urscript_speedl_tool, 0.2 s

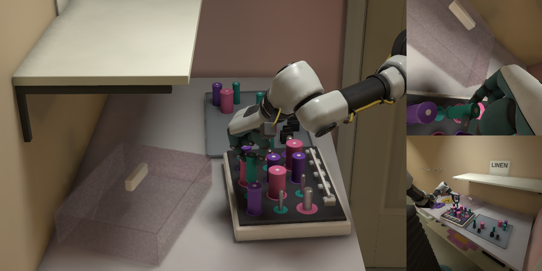R 78 689 1183, 12 97 23, -89 1 45, 8, tips 16 31 124, 15 62 126, 7 45 63, -10 43 56, -22 41 51. Base. Camera 826, -1 47 88, 100 3 0

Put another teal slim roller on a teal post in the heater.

speedl(in_tool([0.021, 0.000, 0.079, 0.00, 0.00, 0.00]), a=5)
rq_move(255)
set_thumb([0.000, 0.000, 0.000])
set_index([0.000, 0.000, 0.000])
set_middle([0.000, 0.000, 0.000])
set_ring([0.000, 0.000, 0.000])
set_little([0.000, 0.000, 0.000])
set_base([0.000, 0.000, 0.00])
